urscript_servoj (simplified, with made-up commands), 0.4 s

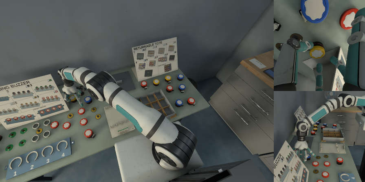R joints -34 74 45 12 54 -73, 669 457 872, 2 21 -98, -19 96 20, 61, tips 0 -38 146, 110 -36 132, 23 31 147, -23 31 147, -110 -36 131. Torso joints 752. Base. Camera 12 166 1687, 54 -19 -82, -33 -95 0
servoj([-0.5885, 1.2869, 0.7855, 0.2055, 0.9367, -1.2790])
rq_move(157)
set_thumb([0.000, -0.038, 0.146])
set_index([0.110, -0.036, 0.132])
set_middle([0.023, 0.031, 0.147])
set_ring([-0.023, 0.031, 0.147])
set_little([-0.110, -0.036, 0.131])
set_torso([0.752])
set_base([0.000, 0.000, 0.0000])

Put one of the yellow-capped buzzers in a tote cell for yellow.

servoj([-0.5667, 1.3054, 0.7650, 0.2867, 0.9023, -1.4946])
set_index([0.114, -0.037, 0.128])
set_middle([0.022, 0.031, 0.147])
set_ring([-0.022, 0.031, 0.147])
set_little([-0.113, -0.037, 0.129])
set_base([0.000, 0.000, 0.0001])
